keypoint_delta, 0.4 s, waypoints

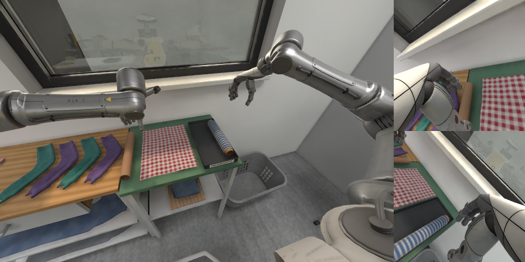R 191 266 537, 1 100 0, -64 1 77, 59, tips 13 13 134, 25 89 136, 6 89 135, -11 88 131. L -267 347 467, 0 100 0, 78 0 -63, 68, tips 12 -9 134, 25 -93 136, 6 -93 135, -11 -93 131. Base. Camera 511, 0 64 77, 100 0 0

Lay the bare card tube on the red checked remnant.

R437570482503499514493499486t500504500i500497500m500497499r500498500 L470530486506500525495501472t500498500i500502500m501502500r500501500 B500500500
